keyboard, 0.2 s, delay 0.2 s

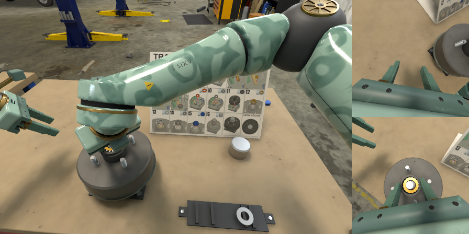R -161 319 264, -33 86 39, 76 -1 65, 49. L -370 343 342, 38 86 33, 64 1 -77, 56. Base. Head -12 42. Camera 1298, 0 67 74, 100 0 0

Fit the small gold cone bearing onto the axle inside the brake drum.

R> r2 z6
